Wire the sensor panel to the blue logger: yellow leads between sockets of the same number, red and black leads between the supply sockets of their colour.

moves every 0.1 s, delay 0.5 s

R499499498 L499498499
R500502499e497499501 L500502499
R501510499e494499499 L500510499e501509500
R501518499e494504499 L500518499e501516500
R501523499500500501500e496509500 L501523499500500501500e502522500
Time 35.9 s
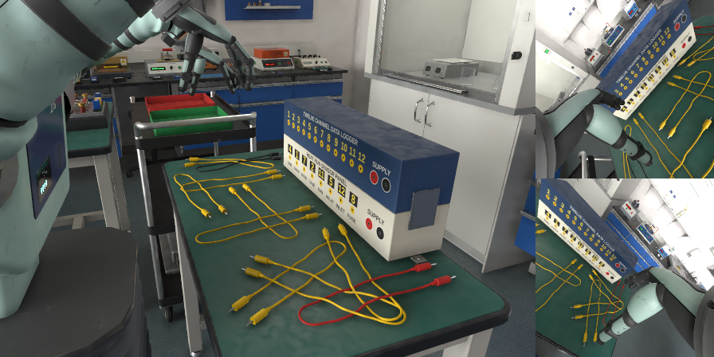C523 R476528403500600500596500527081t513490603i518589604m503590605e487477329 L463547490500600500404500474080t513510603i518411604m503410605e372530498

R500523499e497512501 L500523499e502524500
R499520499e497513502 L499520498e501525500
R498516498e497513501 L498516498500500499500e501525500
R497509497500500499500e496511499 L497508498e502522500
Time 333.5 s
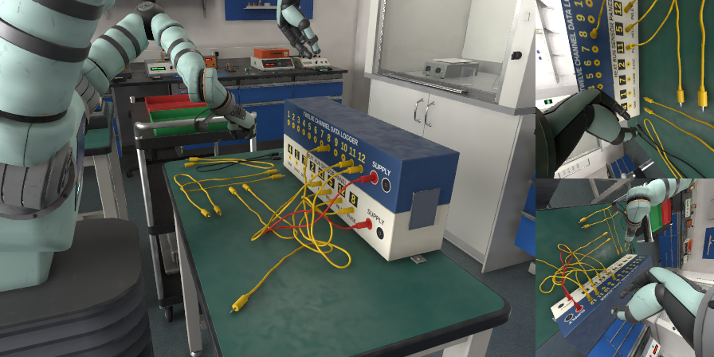C523 R514515424556582487471535589009t513524604i513554605m505537563e458475350 L479581499486576564401488492008t512475604i513446605m506463563e419507521

L502518495500489497500
L501510497500493498500
L500504498
hold
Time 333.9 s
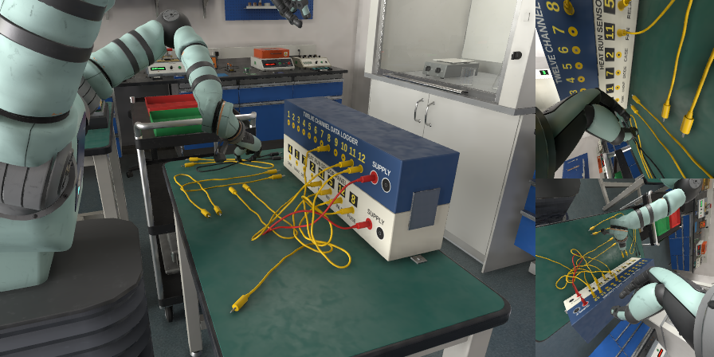C523 R510504422556580480469543585009t513524604i513554605m505537563e458475352 L481595495473576559407495465008t512475604i513446605m506463563e436512510

hold
hold
L499499500
hold
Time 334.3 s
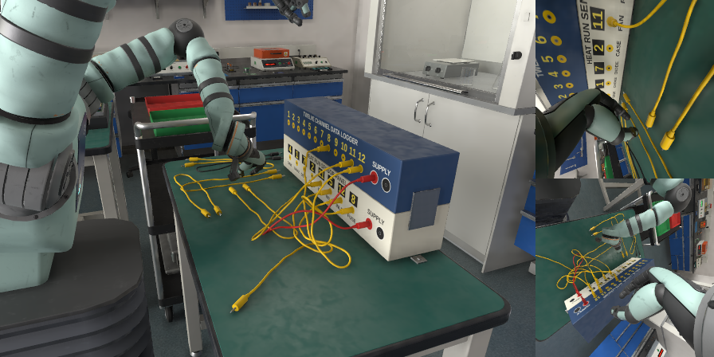C523 R510504421556580480469543585009t513524604i513554605m505537563e458475352 L482603493467576556413498451008t512475604i513446605m506463563e445517503

L499499501
hold
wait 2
L499503500
L499508500
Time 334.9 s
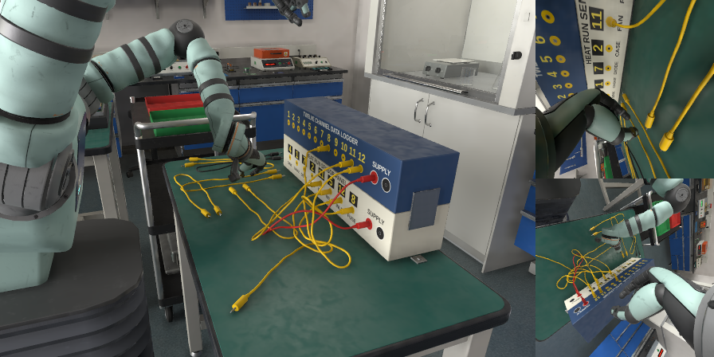C523 R510504421556580480469543585009t513524604i513554605m505537563e458475352 L482603493467576556413498451008t512475604i513446605m506463563e445517502

L499513500
L499517501
L499516500
L499513499
L499509500
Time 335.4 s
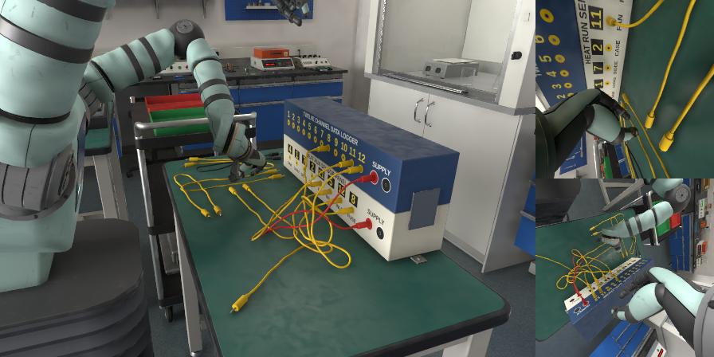C523 R510504421556580480469543585009t513524604i513554605m505537563e458475352 L482604494467576556413498451008t512475604i513446605m506463563e445518503

L499504500
hold
hold
L499501500i500501500
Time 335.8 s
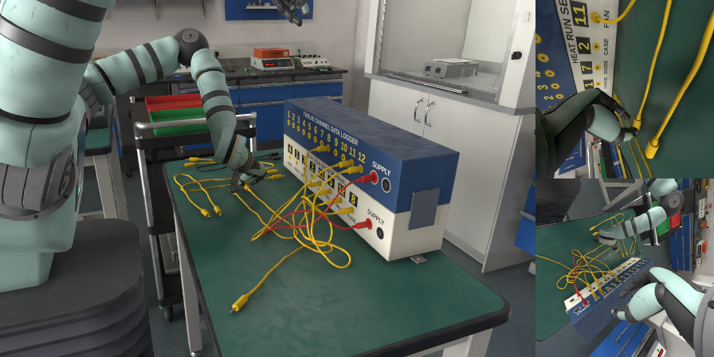C523 R510504422556580480469543585009t513524604i513554605m505537563e458475352 L482611494467576556413498451008t512475604i513446605m506463563e448523502

hold
Lt500498500i500502500
Lt500496500i500504500
hold
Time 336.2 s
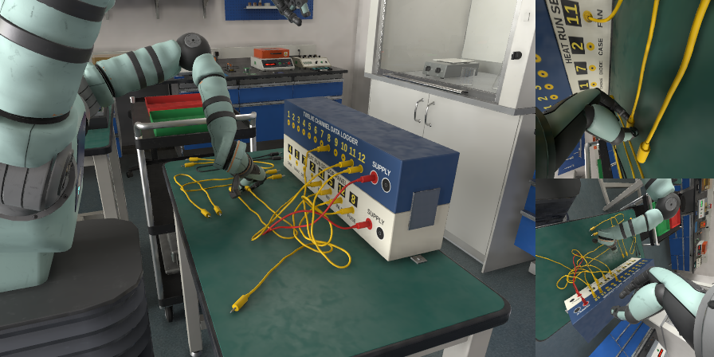C523 R510504421556580480469543585009t513524604i513554605m505537563e458475352 L483614494467576556413498451008t512475604i513445605m506463563e449525502

Lt500496500i501505500
Lt500496500i501506500
Lt500496500i501507500
Lt501498499i501506498
Lt501492497i502511496m500500498
Lt502486495i503517493m500500497
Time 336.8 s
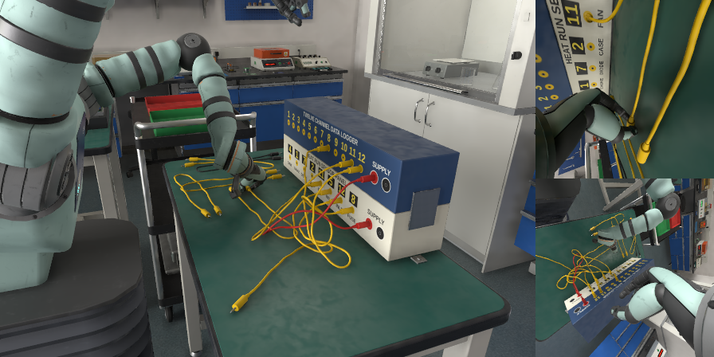C523 R510504421556580480469543585009t513524604i513554605m505537563e458475352 L483614494468576556413499451004t512472604i513447606m506463563e449525501

Lt501486495i503518493
Lt501486495i503519493m500500497
hold
Lt502486495m500500497
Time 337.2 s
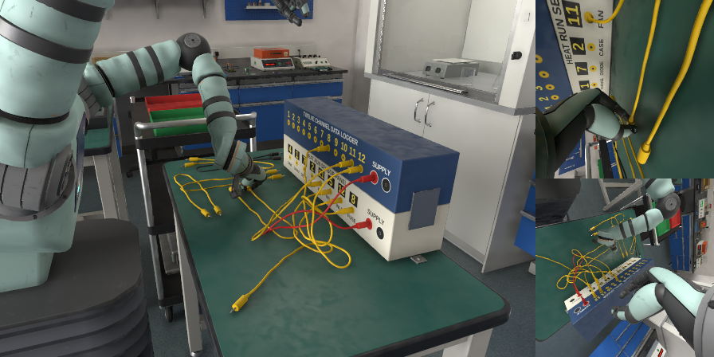C523 R510504421556580480469543585009t513524604i513554605m505537563e458475352 L483614494468576556413499451002t512470605i513448607m506463563e449525501

hold
hold
L497497500m500500497
L497493500
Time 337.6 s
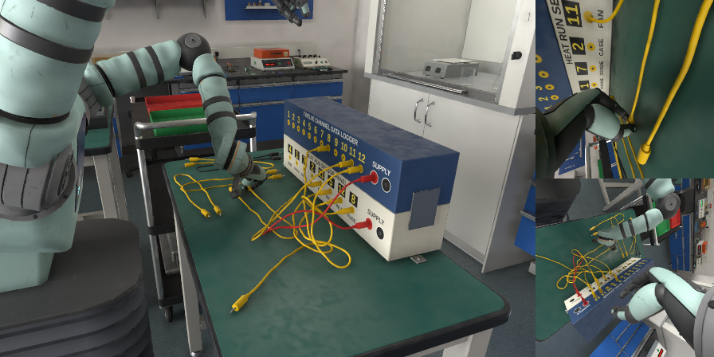C523 R510504421556580480469543585009t513524604i513554605m505537563e458475352 L483614494468576556413499452000t513469604i513449606m506463559e449525501

L499485500t501488495i503515494
L499478499500501500500t501492497i502510496m500500498
L500477499500504500500t500494498i501508497m500499498
L501481499500506500500t500492498i501507498m500499499
L502487500501510499500
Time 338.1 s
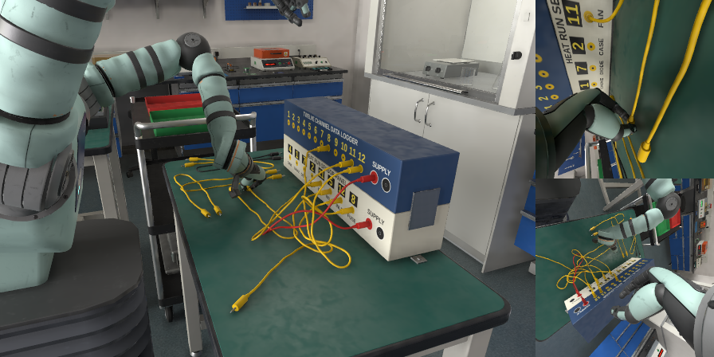C523 R510504421556580480469543585009t513524604i513554605m505537563e458475352 L482613494468576556413498451000t513469604i513450606m506463555e449525502

L504491500501514499500
L504494500500517500500
L504496500500518499500
L504497500500518499500
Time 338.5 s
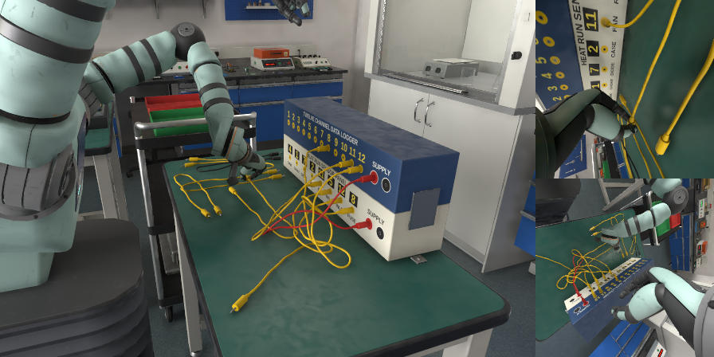C523 R510504421556580480469543585009t513524604i513554605m505537563e458475352 L483605494470577557411498455002t513471604i513450605m506462553e446519503

L504497501500517499500
L504496501500517499500
L504496500500518499500
L504497500500518499500
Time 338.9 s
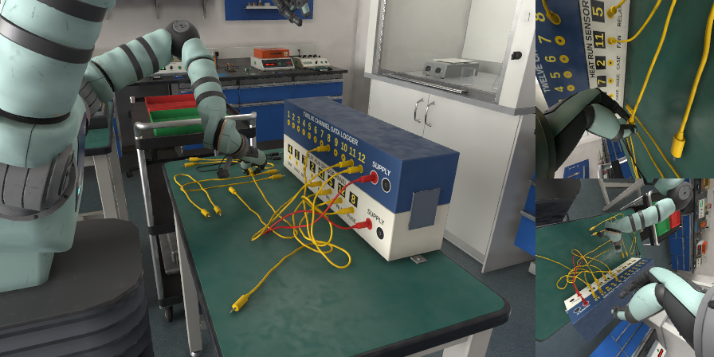C523 R510504422556580480469543585009t513524604i513554605m505537563e458475352 L485602494484576562403499476002t513470604i513449606m506462553e441517508

L504497501500518499500
L504496501500518499500
L504496501499518499500e481500513
L504496501499517499500e482499511
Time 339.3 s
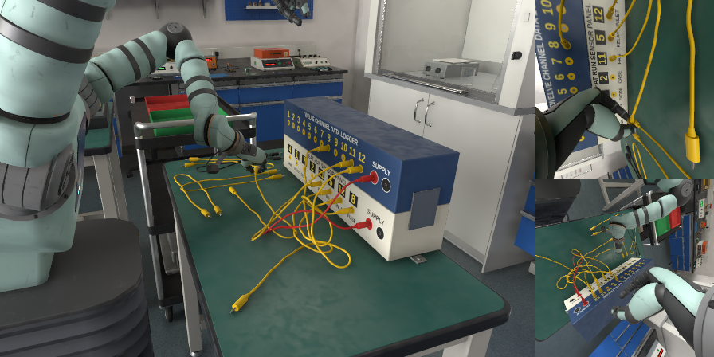C523 R510504422556580480469543585009t513524604i513554605m505537563e458475352 L488601495502576565400500503002t513470604i513449606m506462553e435519516

L504496501500517499500t501491497i501510497e483500510
L504497501500518499500t501493498i501508498e483503510
L505496501499518499500e484501508
L505496501499518500500t501492497i502509497
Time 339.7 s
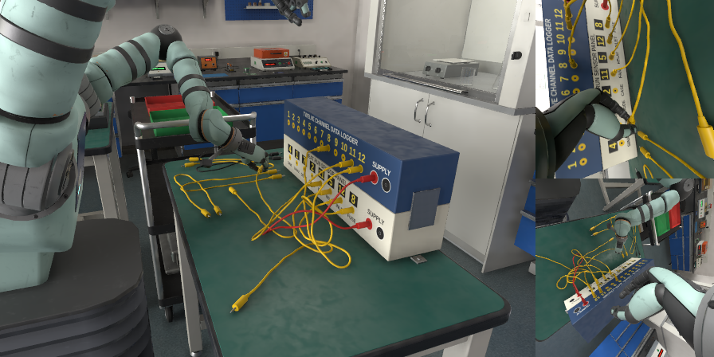C523 R510504422556580480469543585009t513524604i513554605m505537563e458475352 L491600495521576561405501530002t513470604i513449606m506462553e427521523

L505497501499518500500t501493497
L505496501499517499500i501508497
L505496501499517499500
L505496501499518500500
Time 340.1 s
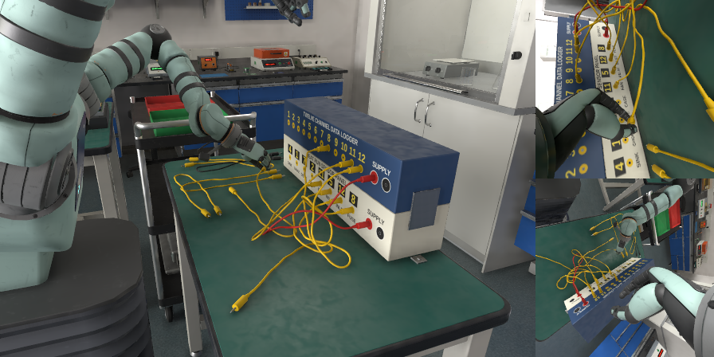C523 R510504422556580480469543585009t513524604i513554605m505537563e458475352 L494599495537576553416503555002t513470604i513449606m506462553e419520528

L505497501499518500500
L506497501499517499500
L507498502499515499500
L508502503499512500500
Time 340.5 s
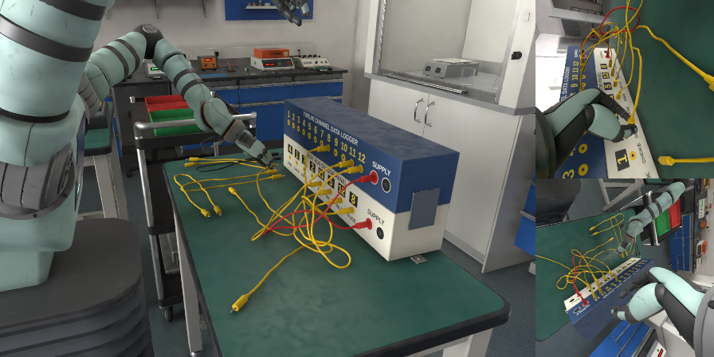C523 R510504422556580480469543585009t513524604i513554605m505537563e458475352 L497598496550576541434504575002t513471604i513450605m506462553e413521531

L510506503499508500500
L512508503500504500500
L513509504
L509507503
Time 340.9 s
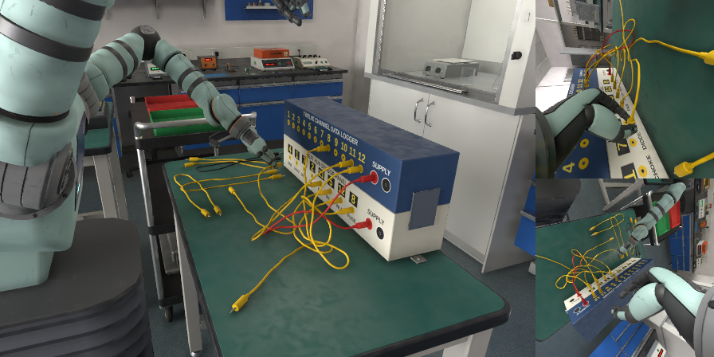C523 R510504422556580480469543585009t513524604i513554605m505537563e458475352 L500597496560576525456505590002t513470604i513450605m506462553e411521532

L505504501
L502501500
hold
hold
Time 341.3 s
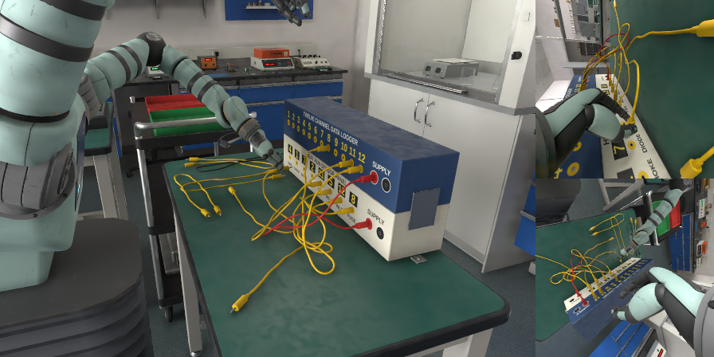C523 R510504422556580480469543585009t513524604i513554605m505537563e458475352 L505601498562576518466505594002t513470604i513450605m506462553e414526532

hold
hold
L500498498
L500497498t499492498
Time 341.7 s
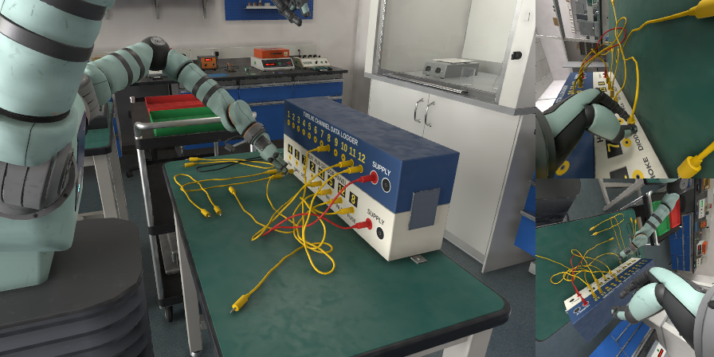C523 R510504422556580480469543585009t513524604i513554605m505537563e458475352 L508603499562576518466505594002t513470604i513450605m506462553e416528532

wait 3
L501498500500501500500
L504498502500502500500
L507498503500503500500
L508498503500503500500
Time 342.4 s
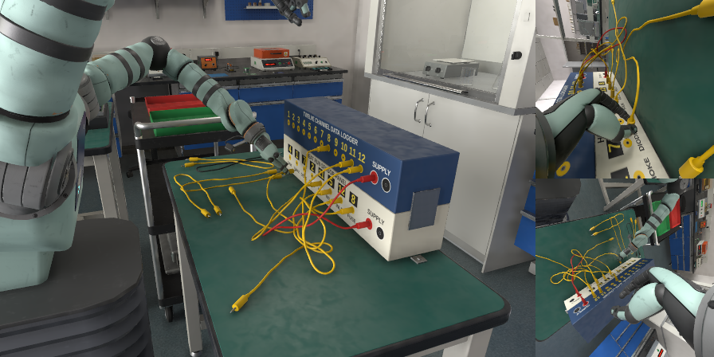C523 R510504422556580480469543585009t513524604i513554605m505537563e458475352 L508603499562576518466505594002t513470604i513450605m506462553e417528531

L508498503
L507498502
L505498501500500500500
L502498500
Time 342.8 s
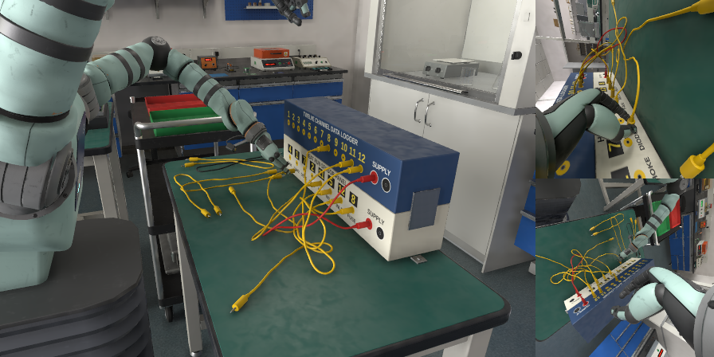C523 R510504422556580480469543585009t513524604i513554605m505537563e458475352 L509603499562576517467505594002t513470604i513449605m506462553e417528531

L501498500
Lt500491497i501509497
Lt500489497i502511497
Lt500488496i502513496
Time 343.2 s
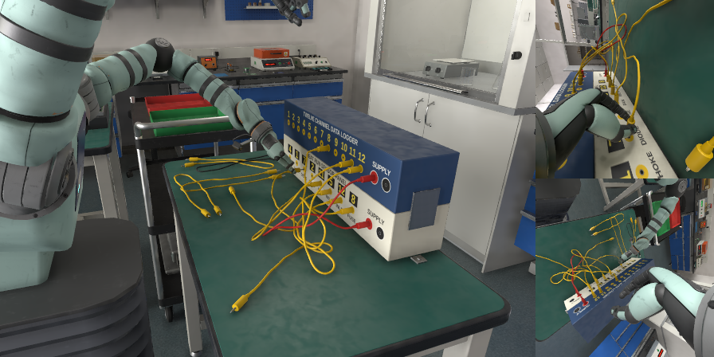C523 R510504422556580480469543585009t513524604i513554605m505537563e458475352 L513603501562577515470505595002t513470604i513450605m506462553e420529530

Lt501485495i503515495
L502499500t501484494i503517494
L503499501t500484494
L504499501i502517493
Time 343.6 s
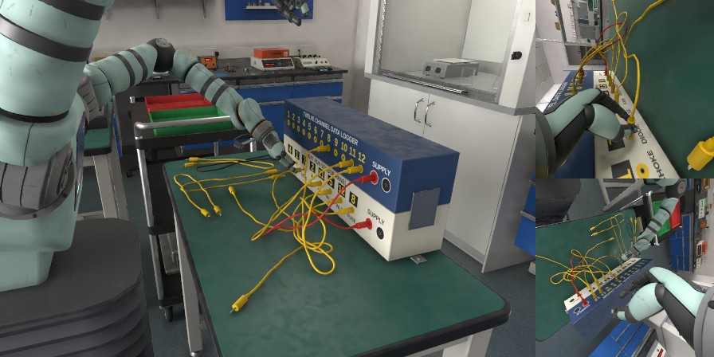C523 R510504422556580480469543585009t513524604i513554605m505537563e458475352 L513603501562577515470506595002t513470604i513450605m506462553e421530530

L506499502
L506499502
L505499502
hold
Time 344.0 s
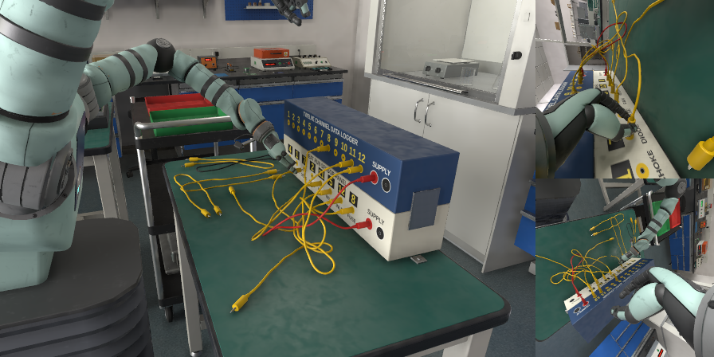C523 R510504422556580480469543585009t513524604i513554605m505537563e458475352 L513603501562577515470506595001t514469604i514450606m506462553e421530530

hold
hold
L501498500t499492497i501508497
L499498499t499500500i500501500
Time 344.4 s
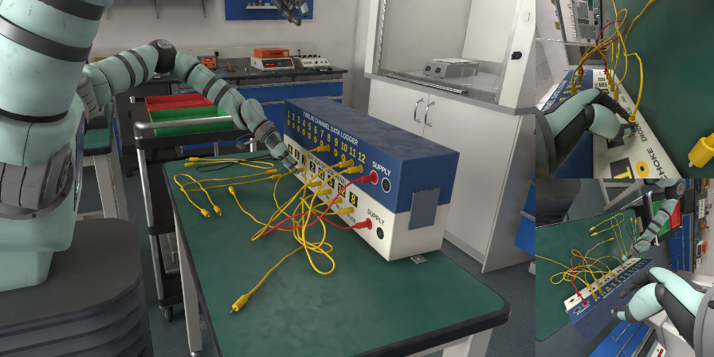C523 R510504422556580480469543585009t513524604i513554605m505537563e458475352 L515603502562577515470506595001t514469604i514450606m506462553e422530529

L499498499t500501500i500499500
Lt500502500i500499500
Lt500502500i500498500
L499498498t500503500i500498500
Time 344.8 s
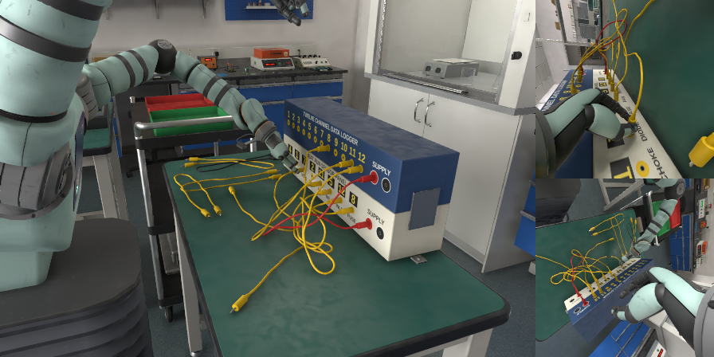C523 R510504422556580480469543585009t513524604i513554605m505537563e458475352 L515603502562577515470506595001t515469604i514450606m506462553e422530529

L497498497500498500500t499505500i499495500m500501503
L495499497500495499500i499497500m500500505
L494499496501493499500t499503500m500500505
L494500495501491499500i499500499m499500505
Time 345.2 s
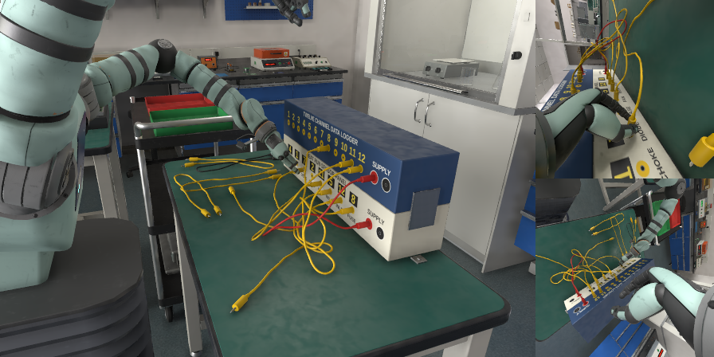C523 R510504422556580480469543585009t513524604i513554605m505537563e458475352 L515603502562577515470506595004t515472604i514448606m506462553e422530529

L494500496501492499500t499501500m500501503
L495499497500494499500m500501503
L497498498500497499500m500500502
hold
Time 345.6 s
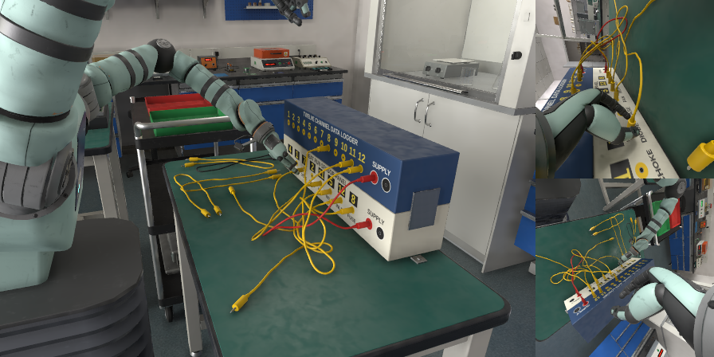C523 R510504422556580480469543585009t513524604i513554605m505537563e458475352 L514603501562576519465506593010t514476605i513444606m506463557e421530530

Lm500500501
hold
Lt499497500i500502500
Lt499495500i500504500
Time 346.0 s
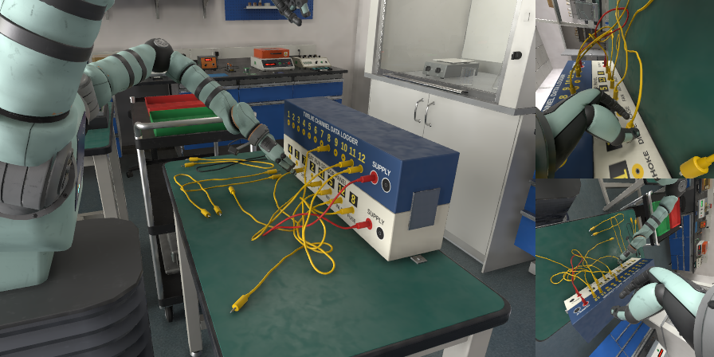C523 R510504422556580480469543585009t513524604i513554605m505537563e458475352 L512603500561575526455506589011t513477604i513444605m506463561e419530531

hold
Lt500495500i500504500
Lt500495500i500504500
Lt500495500i500504500
Lt500495500i500504500
Lt500495500i500504500
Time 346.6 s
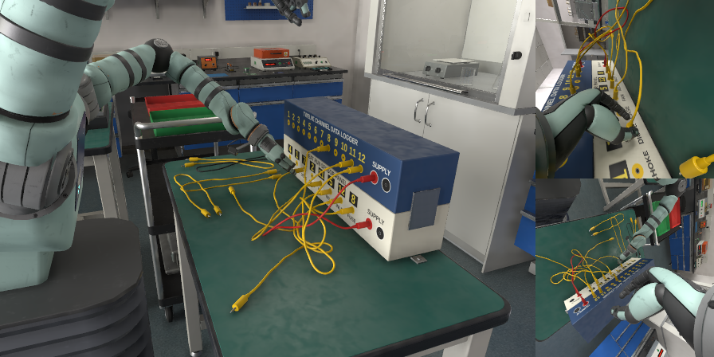C523 R510504422556580480469543585009t513524604i513554605m505537563e458475352 L511603500561575526455506589007t512474605i513446605m506463562e419530531

Lt500499500i500502500
Lt501496498i501504498
Lt501490497i502510497m500500498
Lt501487496i502512496m500500497
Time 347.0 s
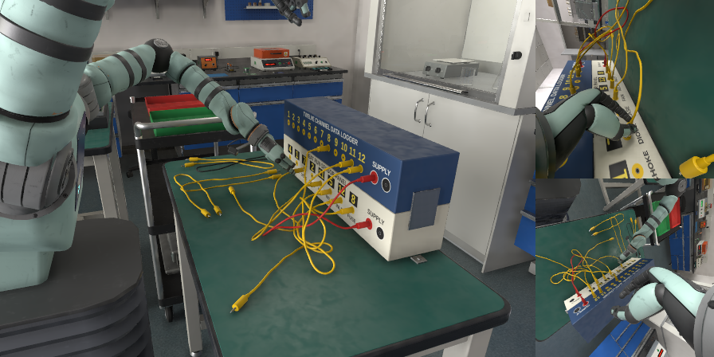C523 R510504422556580480469543585009t513524604i513554605m505537563e458475352 L512603500561575526455506589000t513469605i513451605m506463562e419530531

hold
Lm500500497
hold
Lm500500497
hold
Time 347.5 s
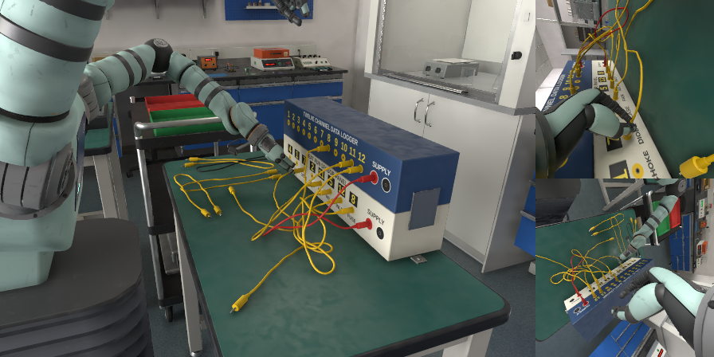C523 R510504422556580480469543585009t513524604i513554605m505537563e458475352 L512603500561575526455506589000t513467605i514452605m506463562e419530531

hold
Lm500500498
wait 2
L500498499499500503500m500499498
L501497500498501505500
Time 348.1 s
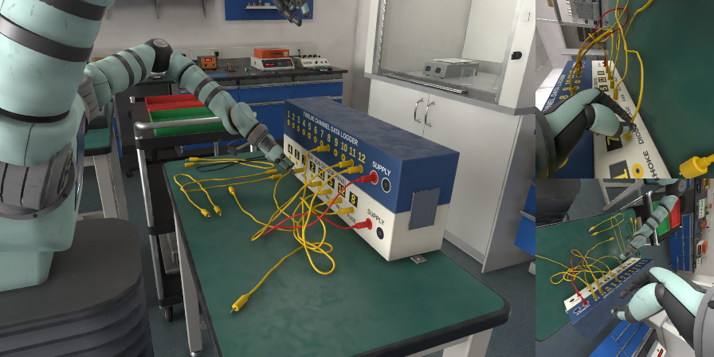C523 R510504422556580480469543585009t513524604i513554605m505537563e458475352 L511603500561575526455506589000t513466605i513453605m506463556e419530531

L503496501499501504500
L505497501500500502500t501491497i502508497
L507498502t500492497m500500501
L508499503
L508499504i500507498m500501502
L509500504
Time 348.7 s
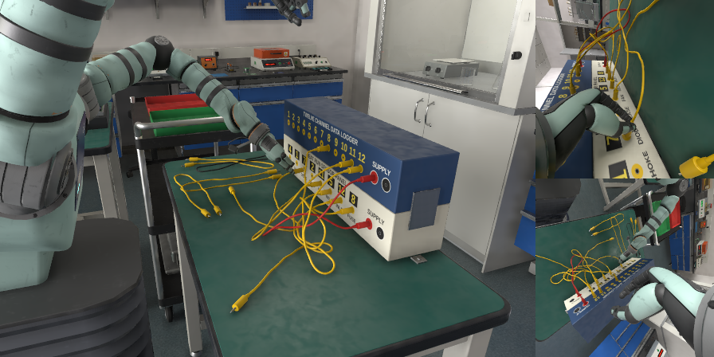C523 R510504422556580480469543585009t513524604i513554605m505537563e458475352 L512603500558578524456505590000t513466605i513453605m506462554e420527529

hold
hold
hold
L509500505
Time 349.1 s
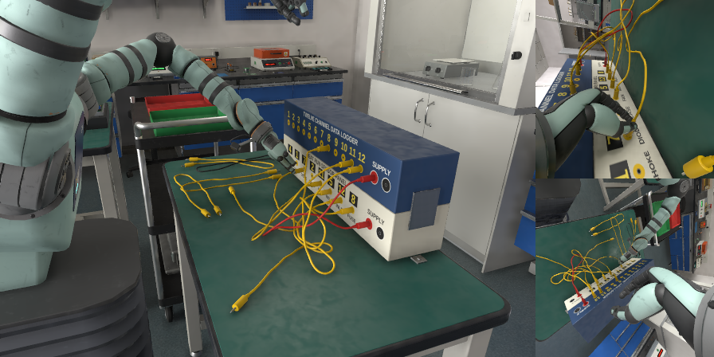C523 R510503421556580480469543585009t513524604i513554605m505537563e458475352 L513603500557579523456505590000t515467605i515454605m506462554e422526528

L510500506
L510501506
L511501506
hold
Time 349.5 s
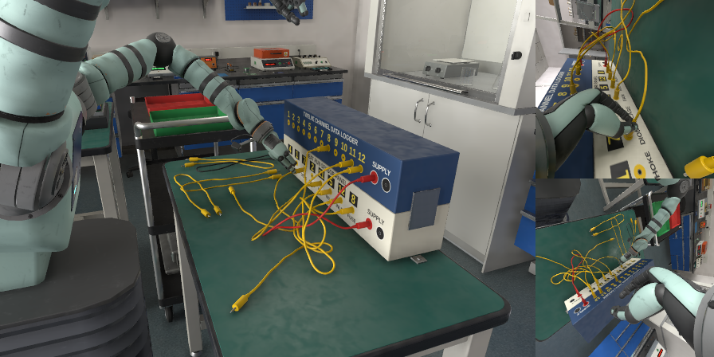C523 R509503421556580480469543585009t513524604i513554605m505537563e458475353 L513603500556579523456505590000t516468605i515455605m506463555e423526527

hold
hold
L505500503500500499500t497491497i500503499m500500502
L500499499500500500500t496497498i499498500m500500504
